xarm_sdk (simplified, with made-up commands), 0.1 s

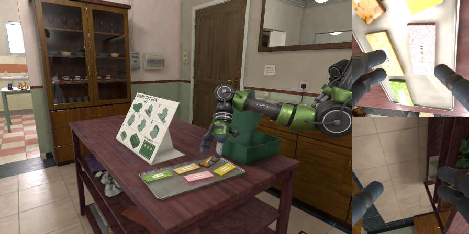R 436 -251 200, 35 17 -92, -6 98 16, 60, tips 0 -39 145, 12 38 147, -12 38 146. L 460 511 93, 30 19 -93, -91 35 -23, 53, tips 0 36 145, 12 -35 147, -12 -34 147. Base. Camera -120 1032 431, 82 -53 -24, -54 -84 1
right.set_servo_cartesian([436.3, -250.7, 200.1, 170.0, 20.9, -179.8])
right.set_gripper_position(406)
right.move_thumb(0.0, -39.4, 145.4)
right.move_index(11.5, 38.2, 147.0)
right.move_middle(-11.5, 37.7, 146.4)
left.set_servo_cartesian([459.8, 510.6, 92.8, -166.3, 16.0, -107.0])
left.set_gripper_position(358)
left.move_thumb(0.0, 35.7, 145.4)
left.move_index(11.5, -34.6, 146.8)
left.move_middle(-11.5, -34.4, 146.7)
base.move(0.0, 0.0, 0.0)

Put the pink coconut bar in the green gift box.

right.set_servo_cartesian([436.2, -250.6, 200.1, 170.0, 20.9, -179.8])
right.set_gripper_position(405)
right.move_thumb(0.0, -39.2, 145.6)
right.move_index(11.5, 38.0, 147.0)
right.move_middle(-11.5, 37.9, 147.0)
left.set_servo_cartesian([460.0, 512.0, 89.9, -159.5, 18.5, -96.6])
left.set_gripper_position(392)
left.move_thumb(0.0, 38.2, 145.4)
left.move_index(11.5, -37.1, 146.8)
left.move_middle(-11.5, -37.1, 146.7)
